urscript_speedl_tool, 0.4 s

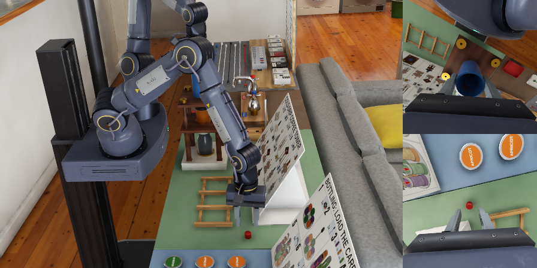R 74 877 1099, 0 100 0, -98 0 21, 41. L -49 585 1576, -1 100 0, -31 0 95, 59. Base. Camera 933, -3 46 89, 100 7 0

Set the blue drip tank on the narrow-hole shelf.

speedl(in_tool([0.000, 0.000, 0.000, 0.00, 0.00, 0.00]), a=5) # right
rq_move(160) # right
speedl(in_tool([0.000, 0.000, 0.014, 0.00, 0.00, 0.00]), a=5) # left
rq_move(84) # left
set_base([0.000, 0.000, 0.000])
